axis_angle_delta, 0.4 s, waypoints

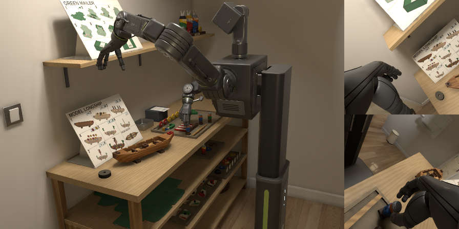R 451 -298 919, -1 0 -100, -18 98 0, 30, tips 13 19 104, 20 61 105, 5 62 105, -8 34 55, -18 33 50. L 475 313 1354, 0 0 -100, -100 0 0, 81, tips 13 10 103, 18 -89 104, 3 -90 105, -11 -90 102, -24 -88 86. Base. Camera -376 1375 1574, 46 -83 -30, -88 -47 -4

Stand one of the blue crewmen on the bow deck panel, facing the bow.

right position: 0.0 -0.1 -0.5; rotation: -0.36 -0.89 -0.27 0.2; gripper: 3.1; thumb: 0.0 -0.1 0.0; index: 0.0 -0.1 0.0; middle: 0.0 -0.1 0.0; ring: 0.0 0.0 0.0; little: 0.0 0.0 0.0
left position: 0.0 0.0 0.0
base: 0.0 0.0 0.0
